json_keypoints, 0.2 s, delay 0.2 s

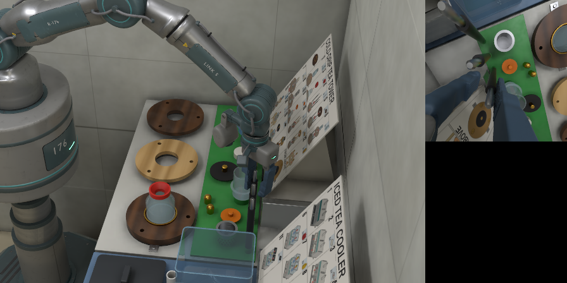R 714 36 143, 0 0 -100, -94 34 0, 32. Base. Camera 1070 -1076 1213, -30 72 -63, 92 40 2
{"arm": {"points": [714.5, 36.2, 262.6, 738.8, 27.6, 142.6, 689.8, 45.4, 142.7]}, "base": [0.0, 0.0, 0.000]}

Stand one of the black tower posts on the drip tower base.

{"arm": {"points": [714.7, 35.9, 262.8, 727.9, 31.2, 142.7, 700.5, 41.1, 142.8]}, "base": [0.0, 0.1, 0.000]}
